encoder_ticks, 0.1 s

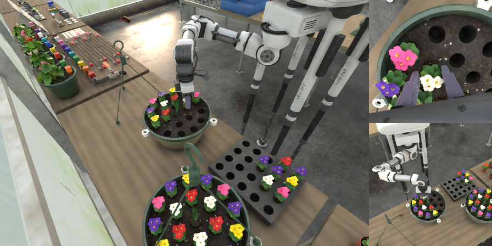R joints 54 99 -79 114 -77 96 -103, 674 34 1000, -1 0 -100, 26 97 0, 39. Torso joints 634. Base. Camera 910 635 1557, -23 -64 -73, -92 39 -5
2661,3174,1149,3348,1174,3141,875,39,634,0,0,2048

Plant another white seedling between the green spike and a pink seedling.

2660,3174,1149,3348,1174,3141,875,48,634,0,0,2048
